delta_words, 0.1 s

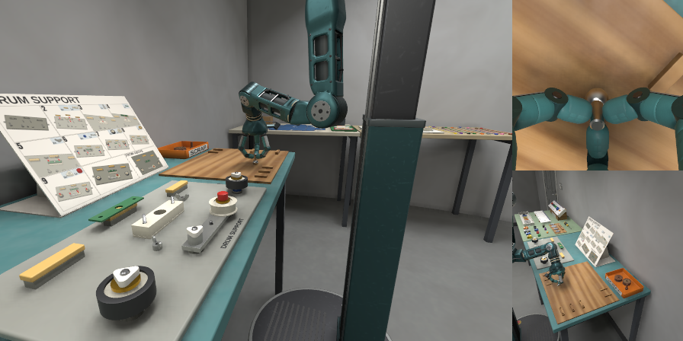R -5 212 905, 0 100 0, -16 0 -99, 11, tips 0 -14 137, 12 7 137, -12 7 137. Base. Camera 234, 0 28 96, 100 1 0

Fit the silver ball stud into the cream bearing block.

R close 10t500505500i495497500m505497500 B500500500
